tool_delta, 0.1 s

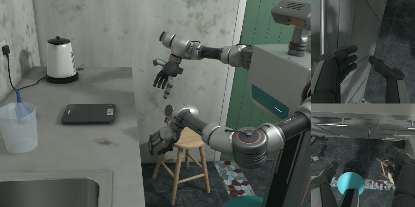R 57 533 1296, -32 95 -8, -23 0 97, 110, tips 0 -65 145, 23 63 147, 0 63 147, -23 62 147. L 36 729 1070, -49 86 13, 86 46 19, 24, tips 0 21 145, 23 -21 147, 0 -20 147, -23 -21 147. Base. Camera 736, 2 42 91, 100 -4 0

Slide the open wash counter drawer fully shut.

R500500500500500500501t500500500i500500500m500500499r500500500 L494525466499500500526t500514500i500487500m500487500r500488500
